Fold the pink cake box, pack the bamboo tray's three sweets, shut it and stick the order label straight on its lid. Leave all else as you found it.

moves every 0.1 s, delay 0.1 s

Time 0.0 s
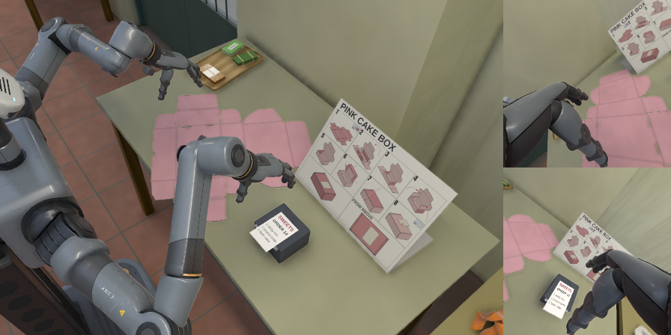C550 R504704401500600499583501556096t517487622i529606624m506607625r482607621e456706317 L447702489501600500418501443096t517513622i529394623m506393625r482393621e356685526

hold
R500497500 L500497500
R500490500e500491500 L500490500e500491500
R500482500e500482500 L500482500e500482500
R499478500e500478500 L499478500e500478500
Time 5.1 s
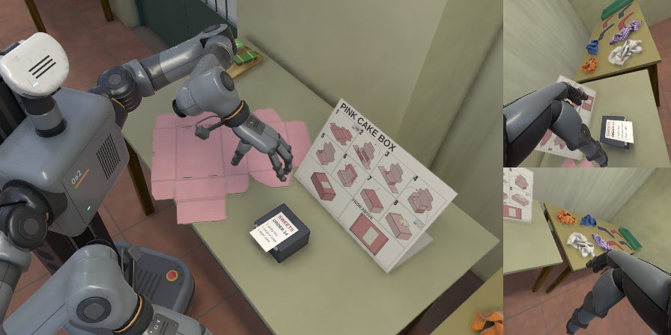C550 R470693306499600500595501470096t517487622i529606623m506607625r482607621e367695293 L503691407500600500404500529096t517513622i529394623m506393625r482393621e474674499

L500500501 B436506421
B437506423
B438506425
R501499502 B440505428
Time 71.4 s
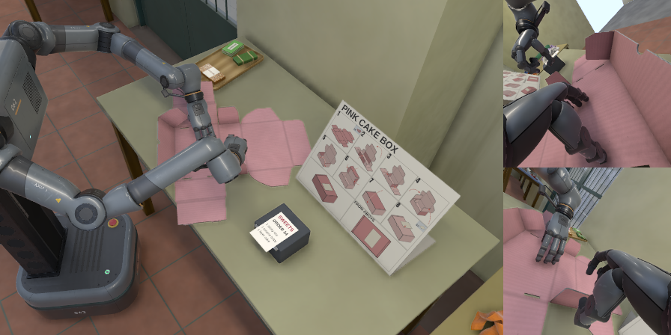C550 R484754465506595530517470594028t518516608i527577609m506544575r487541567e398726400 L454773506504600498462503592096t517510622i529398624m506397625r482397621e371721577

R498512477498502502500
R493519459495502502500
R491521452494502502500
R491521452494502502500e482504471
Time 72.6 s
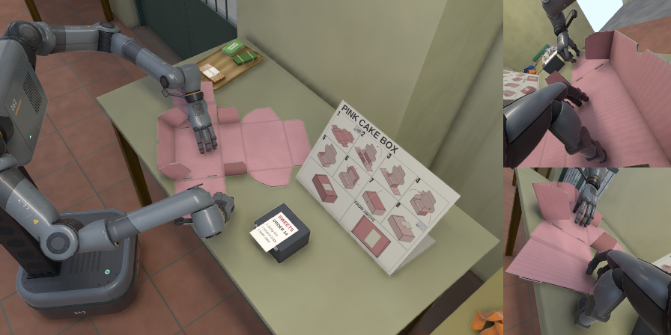C550 R474777426502599512522488597028t518516608i527577609m506544575r487541567e385732381 L454773507504600499462503592095t517509622i529398624m506396624r482397621e371721577

R503503500 L499522501
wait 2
Lm500500501
R503504501
Lm500500502
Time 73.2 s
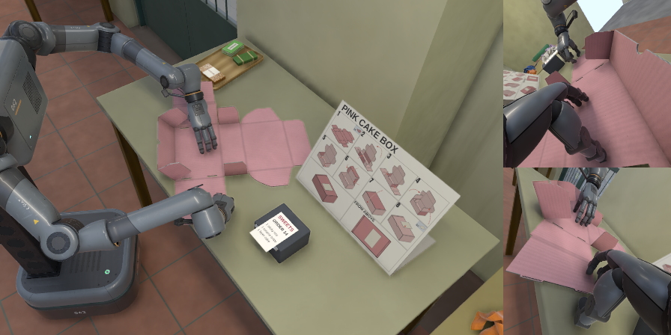C550 R474778426502599512522488597028t518516608i527577609m506544575r487541567e385732382 L454773507504600499462503592095t517509623i529398624m506396624r482397621e371721577

R503505501
hold
R503505504t499500500
R502505508 Lm500501502
R502505510
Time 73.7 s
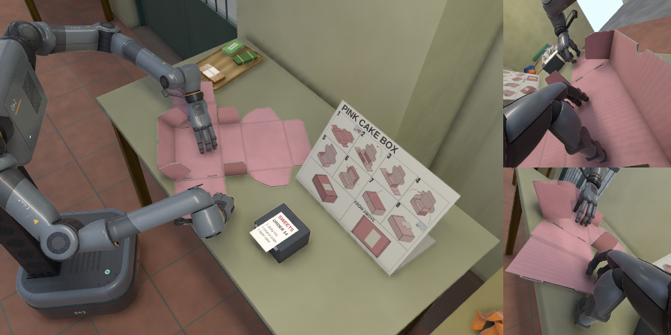C550 R473778427502599512522488597028t517516608i527577609m506544575r487541567e385732382 L454774507504600499462502592095t517509623i529398624m506396624r482397621e371721577

R503505510
R503505507
hold
Rt501501500 Lm500501503
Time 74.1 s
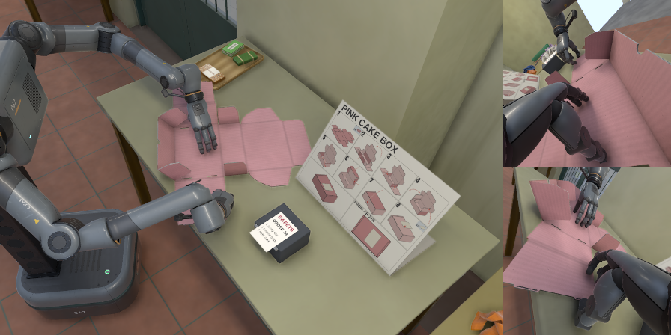C550 R473778430502599511522489597030t516514608i527577609m506544575r487541567e385733383 L454774507504600499462502592095t517509622i529398624m506397624r482397621e371721577

R503506504t502501500
R504503500500500501500t502502500
R503504501
R503505504 L499522502
R503499505501500500500t502502499
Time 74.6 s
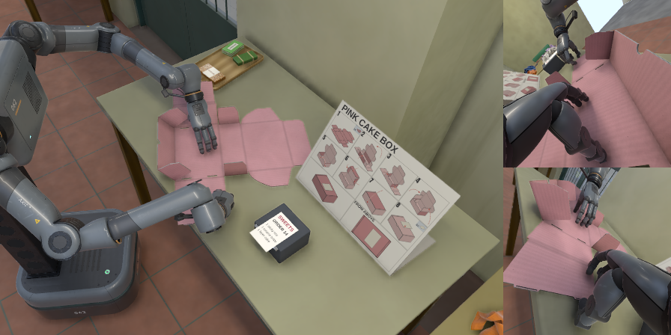C550 R473778429502599511522489597029t517515608i527577609m506544575r487541567e385732383 L454773506504600499462503592095t517509622i529398624m506397625r482397621e371721577

R503489506
R503479508 Lm500500502
R502473512t502503499
R501472514501500501500t502504498
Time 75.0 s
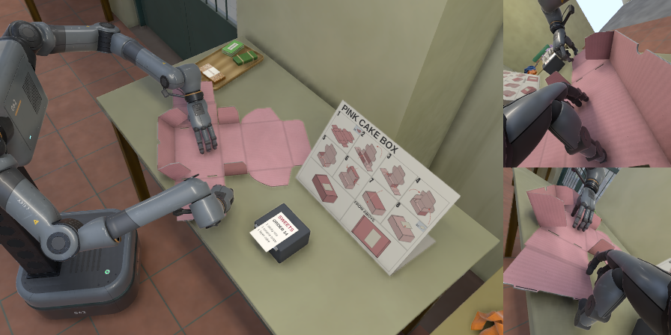C550 R473771430503599511521489597030t517514609i527577609m506544575r487541567e385731382 L454773506504600499462503592095t517509622i529398624m506397625r482397621e371721577

R502472514502500501500
R502473515505500500500
R501473517508501499500t502502499
R501475519511501498500
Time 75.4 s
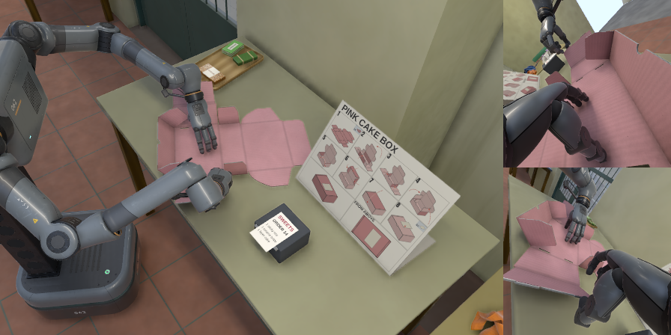C550 R473759435503599514521485597027t518517607i527577609m506544575r487541567e387729381 L454773507504600499462503592095t517509623i529398624m506397625r482397621e371721577

R501476519513500497500t501500500 L499522501
R500478519514500498500
R500480520515500498500t500499500
R500482522516500497500
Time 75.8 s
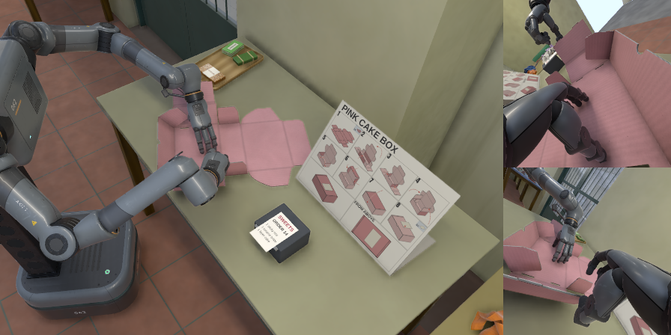C550 R471746446507594535521465591027t519517607i527577609m506544575r487541567e385731381 L454773507504600499462503592095t517509623i529398624m506397625r482397621e371721577

R500485524516500497500t499499500
R500488525515500497500 Lm500500501
R500490526513500497500
R501499512506500500500t499499500
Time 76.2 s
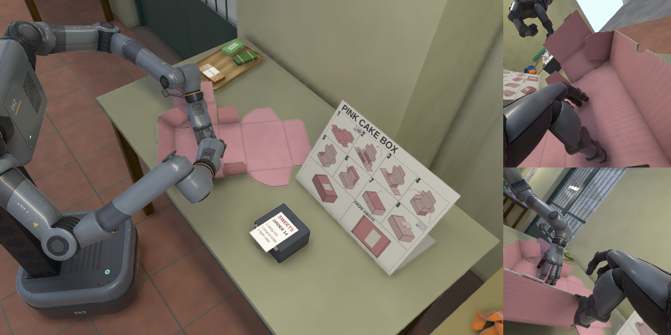C550 R469737457512583555518444581028t518516607i527577609m506544575r487541567e383737385 L454773507504600499462503592095t517509623i529398624m506397624r482397621e371721577

R503510489495500502500
R504518474488500503500t500499501
R504521471486500504500 Lm500501502
R504523472485500504500
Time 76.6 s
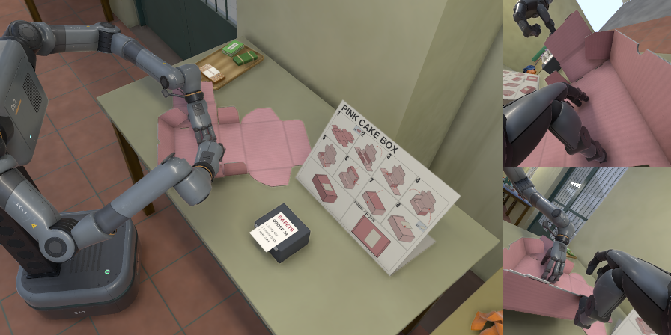C550 R469740453511586550519448584029t517516608i527577609m506544575r487541567e382737384 L454774506504600499462502592095t517509622i529398624m506397624r482397621e371721577

R505526474484500504500
R506525474484500504500
R507522472485500504500 Lm500501503
R506515478489500503500
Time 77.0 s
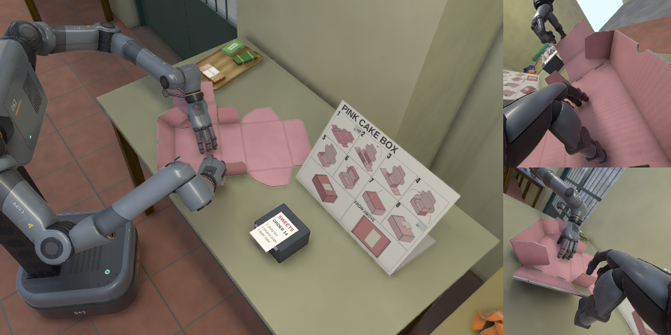C550 R469751439506596527521473594029t517515608i527577609m506544575r487541567e383732379 L454774506504600499462502592095t517509622i529398624m506397624r482397621e371721577

R505507490t500500499
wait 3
Lm500500502
hold
hold
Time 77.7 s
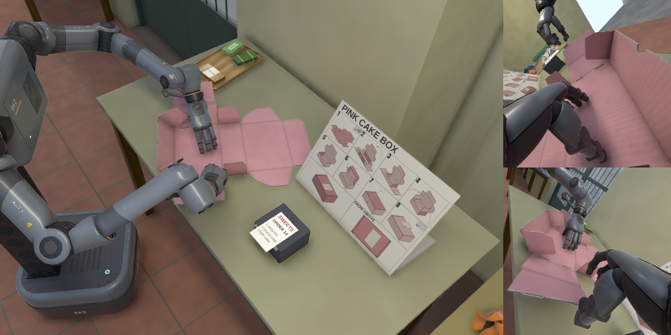C550 R470753434504598520521480596029t517515608i527577609m506544575r487541567e383730378 L454773506504600499462503592095t517509622i529398624m506397625r482397621e371721577

Rt500500501i500501502
Rt500496507i500507509m500501511r500499505
Rt499487514i501518515m500510531r500501524
Rt500476513i502522512m500538546r499528549
Rt500477507i501516505m500559536r496555548
Rm500551516r495562526
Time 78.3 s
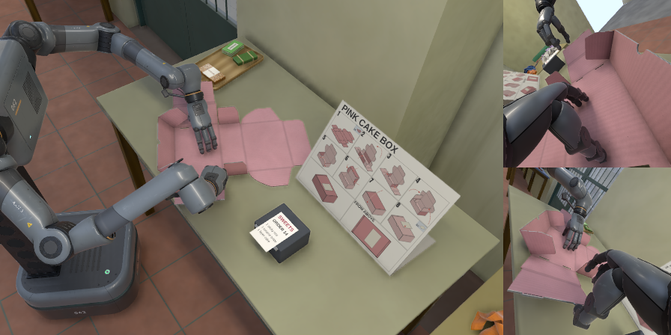C550 R470753434504598520521480596057t517502622i528596624m506555609r487543596e383730378 L454773506504600499462503592095t517509622i529398624m506397625r482397621e371721577

Rt500494499i500504499m500526502r497534506
Rm500510499r498517497
Rr499508498
R497501503496500502500t500506502i499493501m500495500r500499498
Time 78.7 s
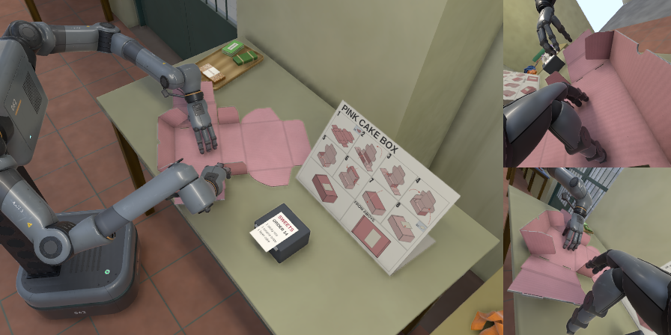C550 R470753434504598520521480596096t517487622i529604624m506604625r483600623e383730378 L454773506504600499462503592095t517509622i529398624m506397625r482397621e371721577

R486497509489498503500t500512502i499489501m500488500r501490500
R489496518487495501500t500516501i499489500r501489500
R506499526491493499500t500512500i499489500m500489500r501488500
R522502532495491496500t500509500i499489500m500489500r501489500
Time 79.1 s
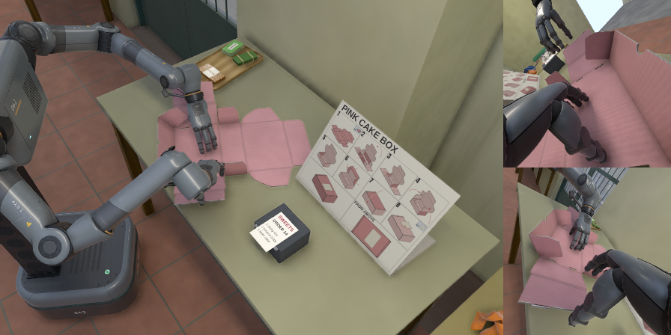C550 R464751438502600508518492598080t517499624i528594625m506596625r483596621e384728377 L454773506504600499462503592095t517509622i529398624m506397625r482397621e371721577

R530504536497490494500t500506500i499489500m500489500r501489500
R533504538498490493500t500506500i500496500m500494500r500495500 L499522502
R534505538498489493500i500496500m500495500r500495500
R535505538498489493500t500504500m500496500 Lm500499502
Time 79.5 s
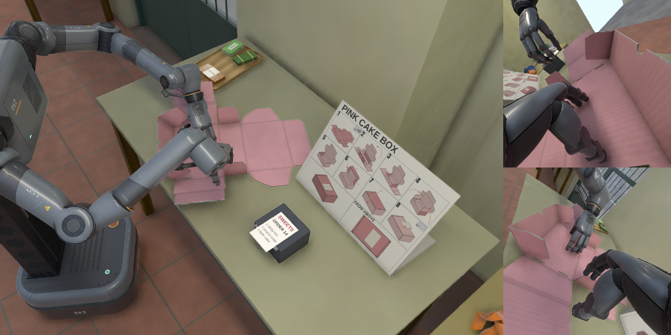C550 R475751453510599502503497600058t517509624i527582625m506584625r484583621e396723390 L454773506504600499462503592095t517509622i529398624m506397625r482397621e371721577

R535505538498490493500t500499500i500500499m500499500
R527504529499492494500t500507499i500496499m500497499
R514504513t500501500i500499500m500499500
R506504502t500505500i500497501m500497500
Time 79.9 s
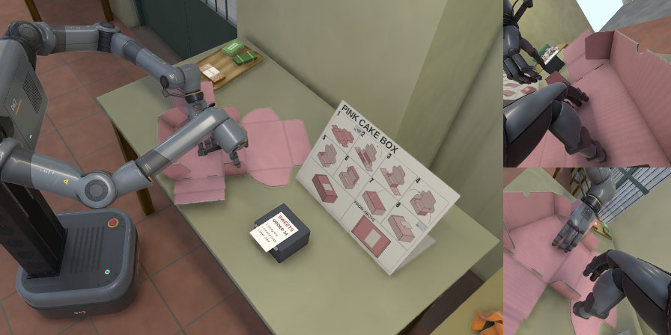C550 R486751467518598502489500599054t517511624i527581624m506581625r484581621e405715409 L454773507504600499462503592095t517509623i529398624m506397625r482397621e371721577

R504504499t500499500i500501501m500501500 L499522501m500500502
Rm500501500
Rm500501500
hold
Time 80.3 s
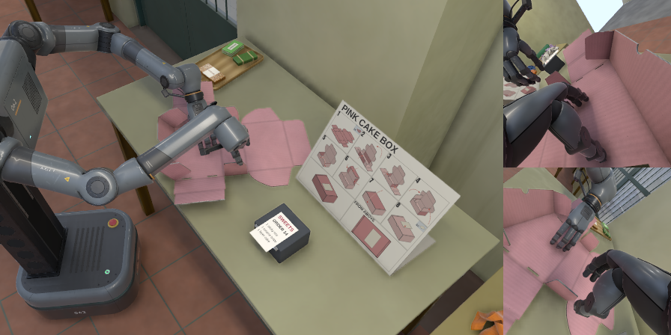C550 R488751468520598502487500599049t517514623i526579625m506580625r484580621e406715409 L454773507504600499462503592095t517508623i529398624m506397625r482397621e371721577

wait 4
R505504500 Lt501496500
hold
hold
hold
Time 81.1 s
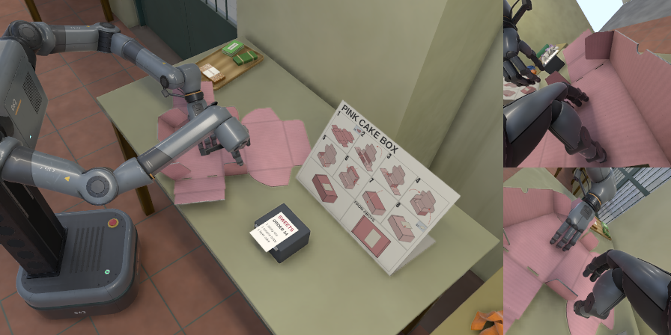C550 R488751468520598502488500599050t517513623i526579625m506580625r484580621e406715409 L454773507504600499462502592095t517509622i529398624m506396625r482397621e371721577

hold
Lm500501501
hold
hold
Lm500500502
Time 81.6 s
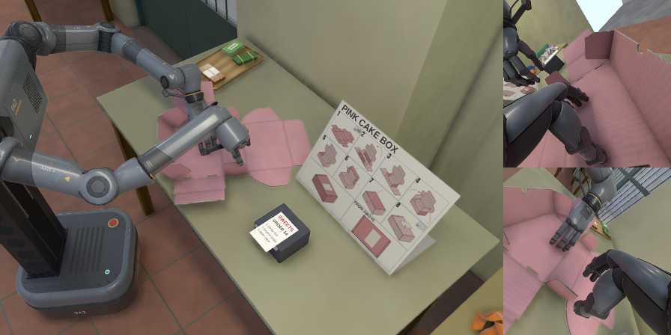C550 R488751468520598502488500599050t517513623i526579625m506580625r484580621e406715409 L454774506504600499462502593096t517510621i529398624m506397624r482397621e371721577

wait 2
Lt500494502
Lm500500503
hold
L498522503t500494501
hold
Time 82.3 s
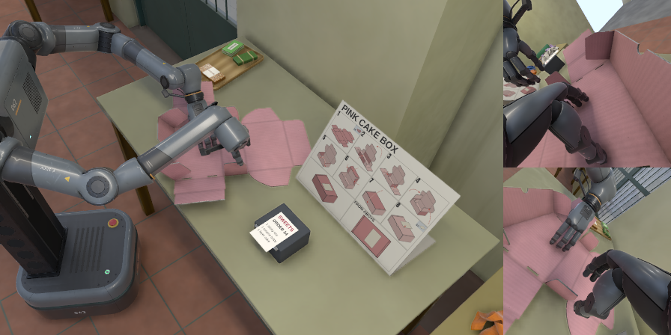C550 R488751468520598502488500599050t517513623i526579625m506580625r484580621e406715409 L454773506504600499462503592096t517510622i529398624m506398625r482397621e371721577

R504504501
L499522502
hold
R504507497t500505500i499494500m500495500r500495500 L499522501m500500502
R505515493
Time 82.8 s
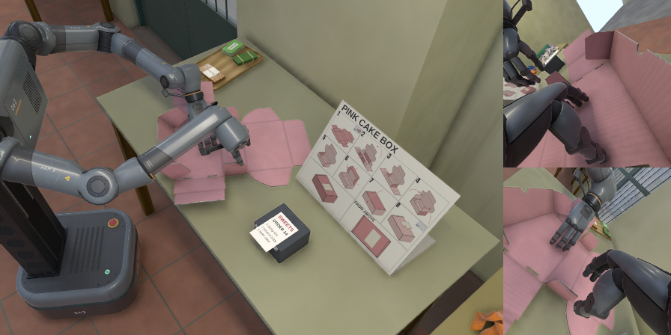C550 R488752468520598502488500599050t517513623i526579625m506580625r484580621e406715410 L454773507504600499462503592096t517509622i529398624m506397625r482397621e371721577

R505521492t500505500i499494500m500495500r500495500
R504522495t500504500i499493500m500495500r500495500
R504521499t500504500i499493500m500495500r500494500
R504521500i499493499m500495500r500494500
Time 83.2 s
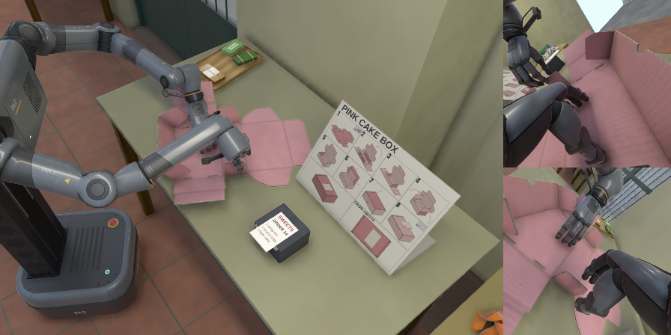C550 R489759466520598502487500599036t517519623i526570625m506573625r485573621e405717409 L454773506504600499462503592096t517510622i529398624m506397625r482397621e371721577

R504518500t500504500i499493499m500495500r500494500
R504511501t500504500i499494500m500495500r501494500 Lm500499501
R503505502t500504500m500495500r501494500
R503503502t500504500i500495500m500494500r501494500
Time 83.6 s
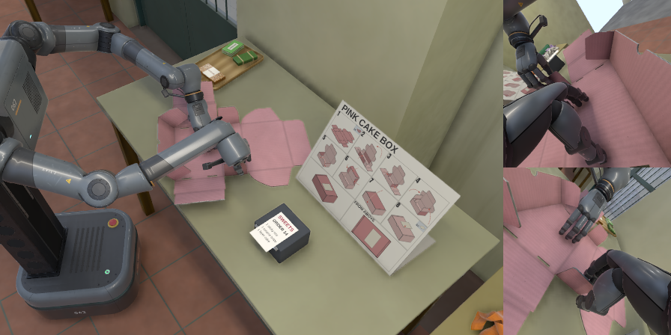C550 R489764466520598502488500599024t517524623i525562625m506567625r486566621e404718410 L454773506504600499462503592096t517510622i529398624m506397625r482397621e371721577

R503503502t500504500i499494500m500494500r501494500
Rt500505500i499494500m500494500r501494500
R503503502t500505500i499494500m500494500r501494500
R504503502t500505500i500495500m500494500r501494500 Lm500499502
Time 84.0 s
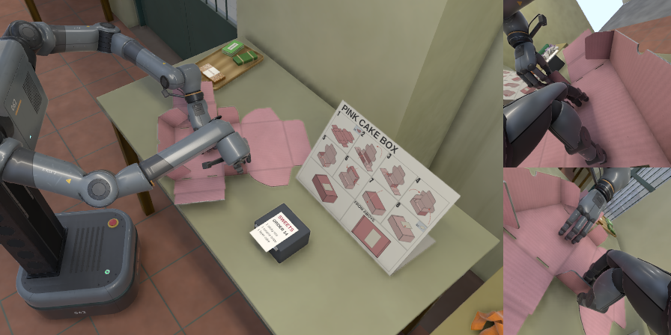C550 R488764467520598502488500599012t517529624i524555625m506559625r486558621e404718411 L454774506504600499462502592096t517510622i529398624m506397624r482397621e371721577

R504503502t500505500m500494499r500494499
R503503502t500505500i500498499m500495499
Rt500505500
R503504501t500504499i500496499m500499500r500496500
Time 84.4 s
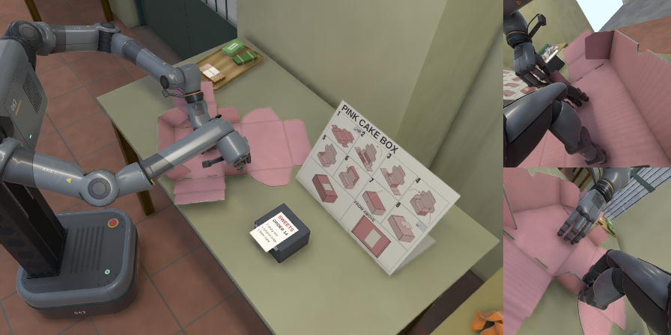C550 R488763468520598502488500599002t517534624i524552625m506552624r487552621e404718411 L454774506504600499462502592096t517510622i529398624m506397624r482397621e371721577

R503504502t501511496i499491497m500498499
Rt502519492i499486494m500495497
R504504501t503521491i499485493
Rt503521491i499485493m500494497
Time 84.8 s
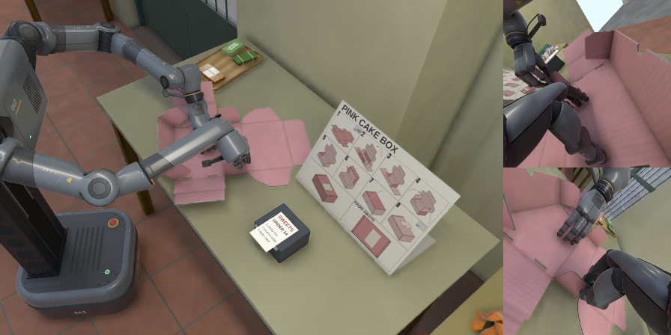C550 R488763468520598502488500599000t517536623i524551625m506552624r487548621e404718411 L454774506504600499462502592096t517510622i529398624m506397624r482397621e371721577

Rt503520492
hold
Ri499484493
hold
R499501499 Lt501495501m500499502
R493497498 Lm500499503
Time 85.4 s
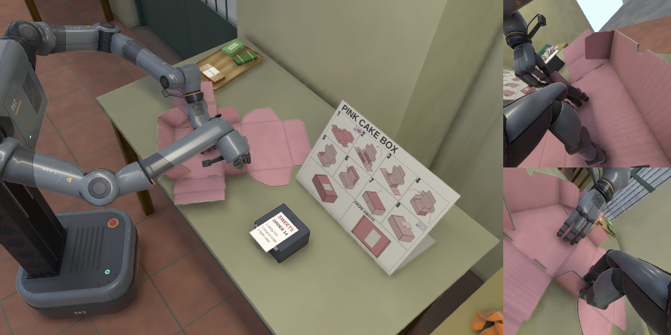C550 R488763468520598502488500599000t517537623i524551625m506551624r487548621e404718411 L454774506504600499462502592096t517510622i529398624m506397624r482397621e371721577

R488494498
R486494498e493506481
R486496498500500498500 Lm500498502
R486497498501500493500
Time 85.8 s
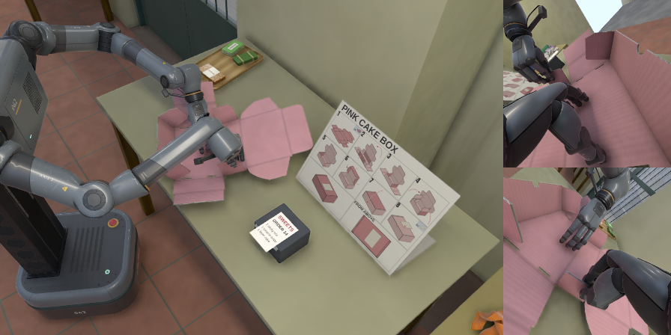C550 R483760468521598502488500599000t516537623i524551625m506551623r487548621e402722405 L454773506504600498463503593096t517510622i529398624m506397625r482397621e371721577

R486499498502500488500
R486501499502500486500
R486502499502499485500
R487504499502499484500
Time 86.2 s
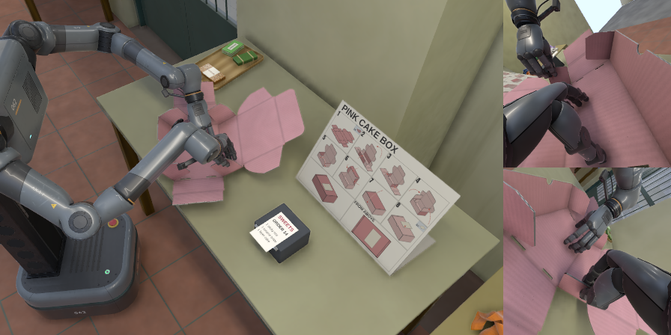C550 R477758467541591505488500599000t516537623i524550625m506551623r487548621e394729393 L454773506504600498463503593096t516509622i529398624m506397625r482397621e371720577

R487505499502500484500t505521492
R486507499502500484500
R486508499502500484500
R487509499502500484500 Lt502495501m500499501
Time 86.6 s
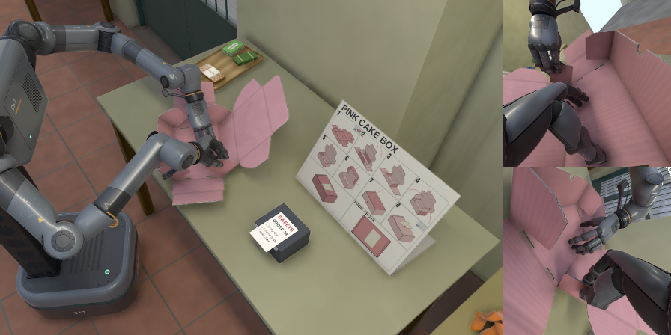C550 R472758466561579507487500599000t516536623i524550625m506551623r487548621e382737385 L454773506504600498463503593096t516509622i529398624m506397625r482397621e371720577

R488511499502500485500
R488512499502500485500
R491511500501500489500 L499522503
hold
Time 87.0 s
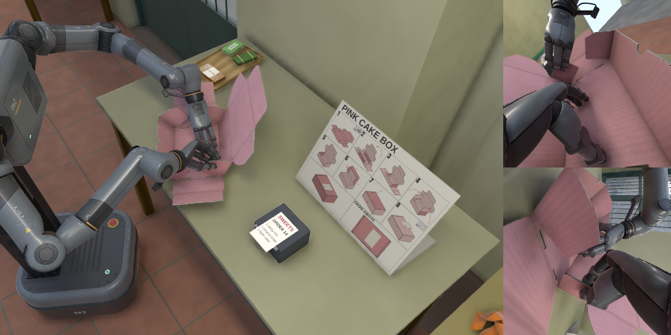C550 R466760466581558510487500599000t516536623i524550625m506551623r487548621e369744380 L454773506504600499463502593096t516509622i529398624m506396624r482397621e371720577

R501506501500500500500m500496499 Lt503496502
hold
hold
hold
